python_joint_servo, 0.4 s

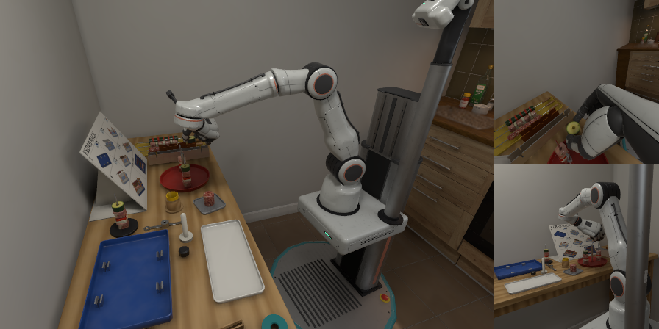R joints 14 20 88 -87 106 134, 560 -362 1042, 28 -63 -73, -92 -40 0, 17, tips 21 40 176, 21 92 178, 10 64 89, -15 61 79, -31 59 72. Torso joints 397. Base. Camera 768 667 1481, -36 -80 -48, -91 40 0
arm.servo_j([0.240, 0.349, 1.529, -1.516, 1.858, 2.338])
arm.gripper.move(0.017)
arm.move_thumb(0.021, 0.040, 0.176)
arm.move_index(0.021, 0.092, 0.178)
arm.move_middle(0.010, 0.064, 0.089)
arm.move_ring(-0.015, 0.061, 0.079)
arm.move_little(-0.031, 0.059, 0.072)
torso.move(0.397)
base.move(0.000, 0.000, 0.000)

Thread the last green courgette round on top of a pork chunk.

arm.servo_j([0.292, 0.381, 1.499, -1.514, 1.816, 2.343])
arm.gripper.move(0.001)
arm.move_thumb(0.022, 0.050, 0.174)
arm.move_index(0.023, 0.082, 0.175)
arm.move_ring(-0.015, 0.062, 0.079)
arm.move_little(-0.030, 0.059, 0.072)
